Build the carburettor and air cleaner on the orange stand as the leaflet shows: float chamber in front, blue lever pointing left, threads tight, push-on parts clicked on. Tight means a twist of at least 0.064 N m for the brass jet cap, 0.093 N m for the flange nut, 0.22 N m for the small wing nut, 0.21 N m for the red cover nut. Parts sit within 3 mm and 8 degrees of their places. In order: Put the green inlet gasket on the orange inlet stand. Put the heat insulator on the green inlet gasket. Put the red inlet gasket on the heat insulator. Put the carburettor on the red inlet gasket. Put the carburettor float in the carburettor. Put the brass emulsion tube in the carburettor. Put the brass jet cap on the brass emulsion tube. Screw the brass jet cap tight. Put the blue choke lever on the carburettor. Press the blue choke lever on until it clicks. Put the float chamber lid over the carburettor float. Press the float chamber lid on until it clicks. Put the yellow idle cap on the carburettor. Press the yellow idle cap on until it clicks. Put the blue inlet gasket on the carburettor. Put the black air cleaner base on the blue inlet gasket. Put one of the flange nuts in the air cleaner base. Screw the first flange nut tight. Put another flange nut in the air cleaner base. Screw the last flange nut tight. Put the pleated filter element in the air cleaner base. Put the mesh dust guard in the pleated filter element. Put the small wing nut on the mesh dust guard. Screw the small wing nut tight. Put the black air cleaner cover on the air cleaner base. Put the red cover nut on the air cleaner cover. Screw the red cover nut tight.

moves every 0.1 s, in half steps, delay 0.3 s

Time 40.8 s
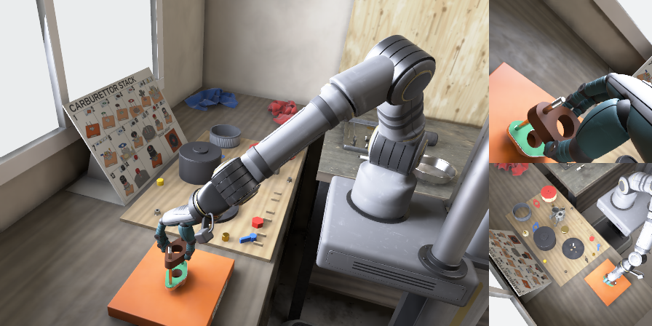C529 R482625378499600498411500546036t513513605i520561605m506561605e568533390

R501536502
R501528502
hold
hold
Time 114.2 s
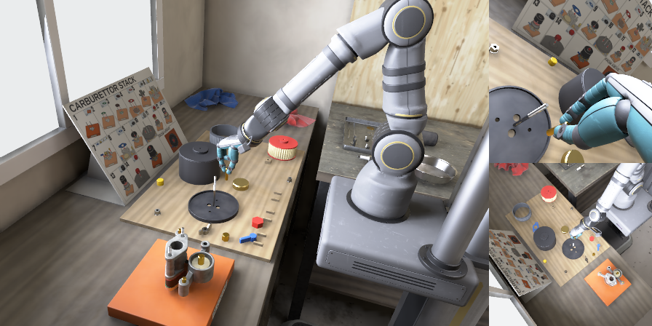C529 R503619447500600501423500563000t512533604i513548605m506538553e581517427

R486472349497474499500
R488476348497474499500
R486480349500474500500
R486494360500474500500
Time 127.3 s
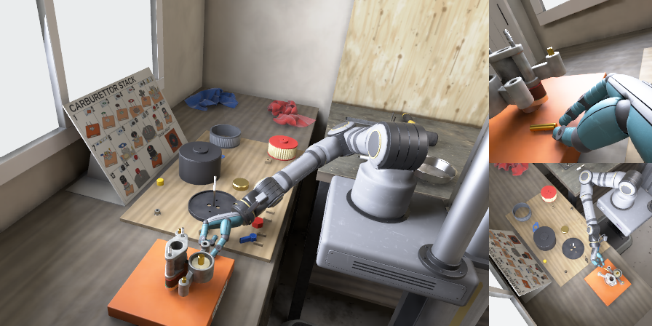C529 R497643397484542411402500518002t513529604i513549605m505537560e590607484

R496500491500492500500
R495500487500488500500
R493500483500488500500
R493500483500488500500
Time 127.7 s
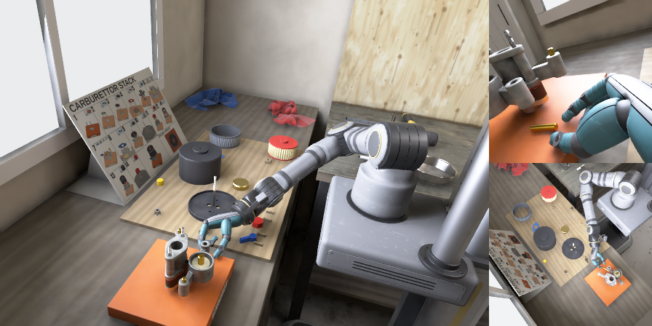C529 R497643397484542411402500517009t513524604i513554606m505537562e590607484

R493500483500488500500
R493500483500488500500
R493500483500488500500
R495500487500490500500
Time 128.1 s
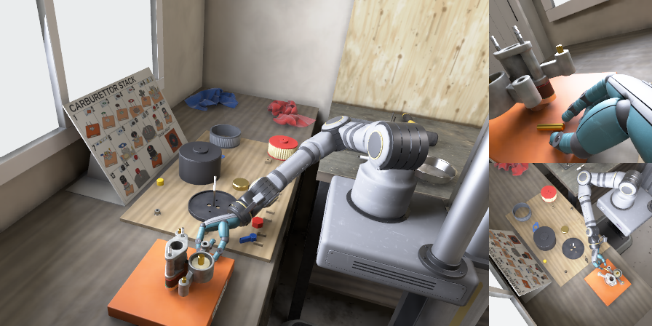C529 R497643394490542410401500511009t513524604i513554606m505537562e584603484

R496500491500492500500
hold
hold
hold
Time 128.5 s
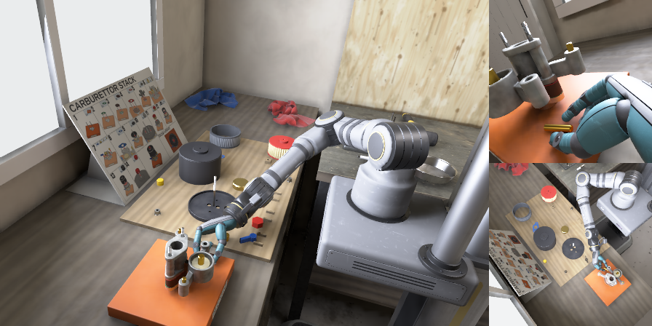C529 R496643392496542409400500505009t513524604i513554606m505537562e579599484

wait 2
Rt500502500i500496500
R500500500t500504500i500494500
Rt500504500i500494500
Rt500504500i501494500
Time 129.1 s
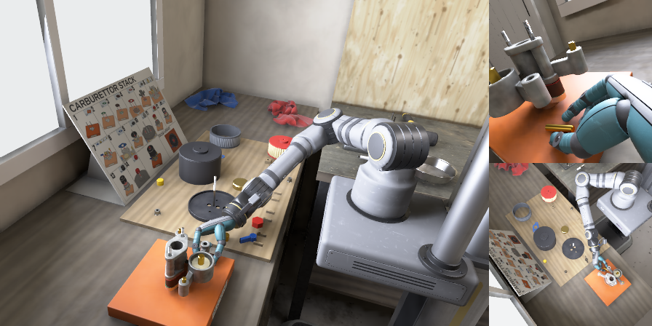C529 R496643391497542409400500503009t513524604i513554606m505537562e577598484

Rt500504500i501493499
Ri500492499
Rt500504500m500501501
Rt500504500
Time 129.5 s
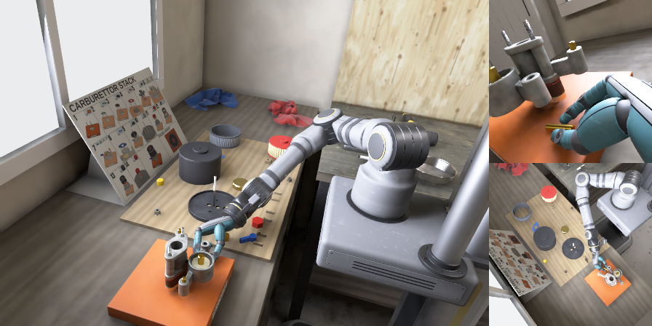C529 R496643391497542409400500503002t513528604i514550606m505536561e577598484

Rt499504500
Rt499505500
hold
Rt500504499i501496499m500500499
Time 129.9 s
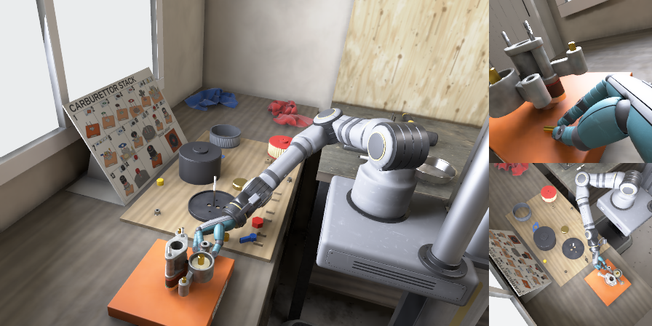C529 R496643391497542409400500503000t513531605i514543606m505537562e577598484

Rt501504498m500500498
Rm500500497
hold
Rt500504499i500497499
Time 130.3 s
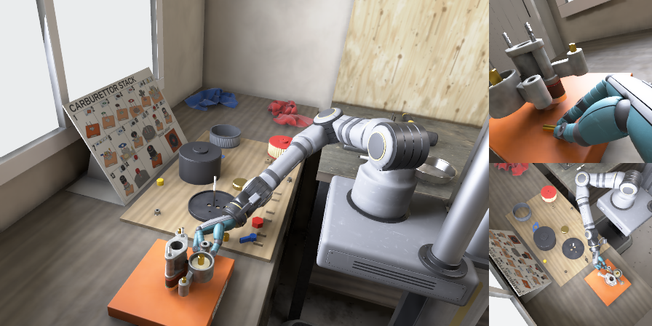C529 R496642391497542409400500503000t512533605i514542605m505537562e577598484

Rm500500499
hold
Rm500500499
hold
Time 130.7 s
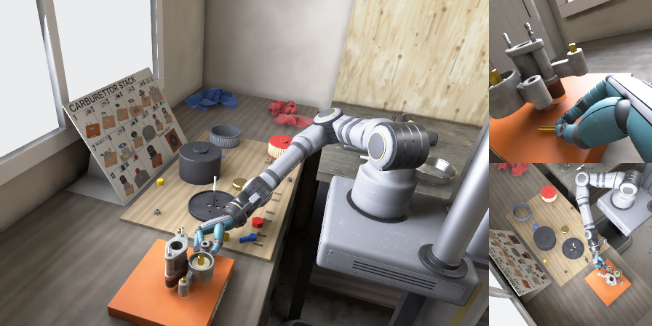C529 R496642391497542409400500503000t512534604i515542605m505537559e577598484

R500500500
R500496500
R500492500
R500488500
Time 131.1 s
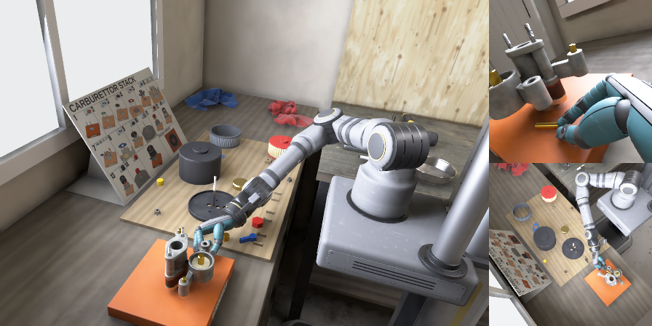C529 R496642391497542409400500503000t510534604i514544606m505537559e577598484

R499490496
R499494492
R497498486
R499498486500498500500
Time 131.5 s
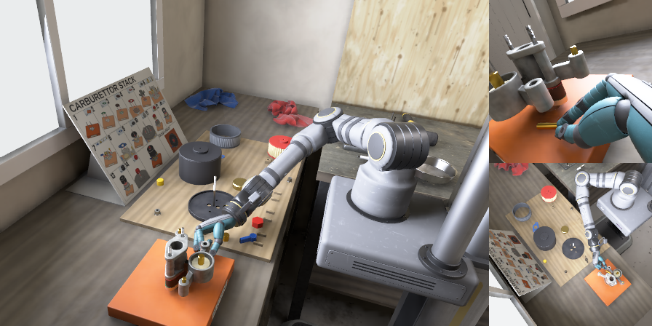C529 R496642391497542409400500503000t511534604i514542605m505537558e577597484

R498498490
Rt502503499
R499500498i501497499
hold
